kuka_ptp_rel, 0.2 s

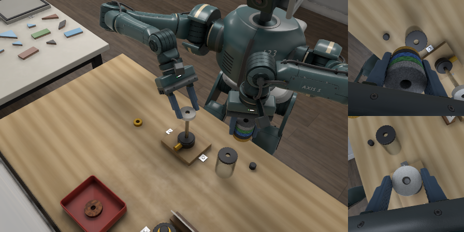R joints 110 52 -85 122 -73 63 9, 402 -68 989, 25 56 -79, 91 -42 -1, 49. L joints 123 32 -95 100 120 -97 91, 406 105 1012, 0 0 -100, 39 -92 0, 49. Torso joints 247. Base. Camera 943 215 1639, -57 -35 -74, -53 85 1

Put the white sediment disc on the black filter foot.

R: PTP_REL {A1 -0.67, A2 0.13, A3 -0.42, A4 0.54, A5 -0.95, A6 -0.66, A7 0.23}
R: GRIP(43.0)
L: GRIP(43.2)
